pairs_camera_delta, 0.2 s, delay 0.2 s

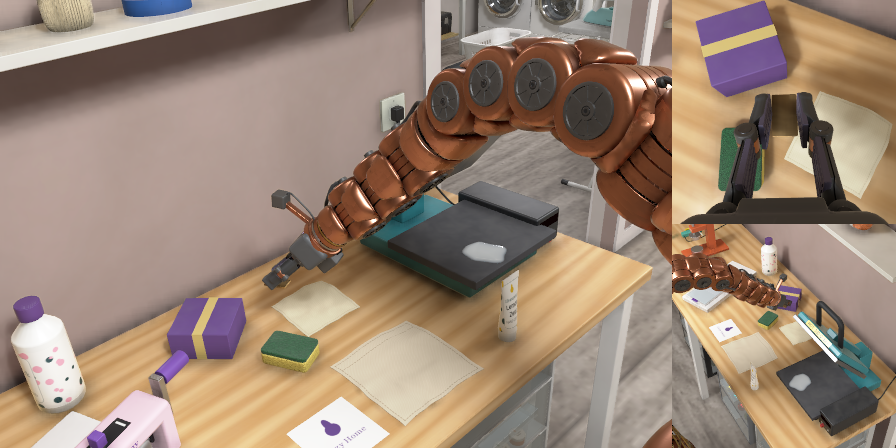R -102 88 1120, -62 51 60, 38 -47 80, 23. Camera 726, -8 -87 -48

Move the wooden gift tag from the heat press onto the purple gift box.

position x=-94 y=+12 z=-2 rotation rx=+0.4 ry=+0.0 rz=+0.6 grip=-23
